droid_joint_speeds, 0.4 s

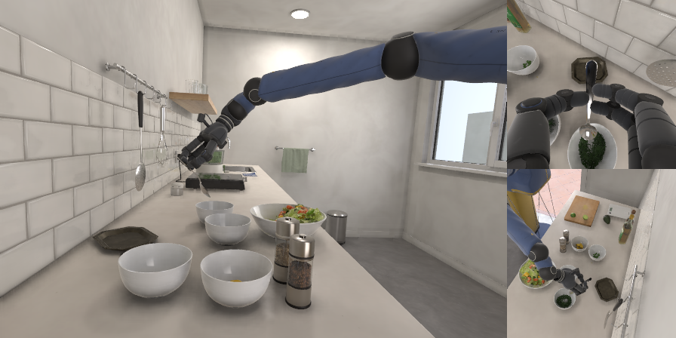R joints -47 114 22 59 -26 50 167, 866 -872 203, 57 37 -74, 53 -85 -1, 2, tips 0 -15 159, 15 10 160, -15 9 160. Torso joints 703. Camera 729 -27 291, -8 -99 -10, -100 8 5

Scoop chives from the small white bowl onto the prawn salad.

[-0.02, 0.02, 0.00, -0.03, 0.01, 0.02, 0.01, 1.00, 0.000, 0.000, 0.000, 0.000, 0.000, 0.000, 0.000, 0.000, 0.000, 0.000]
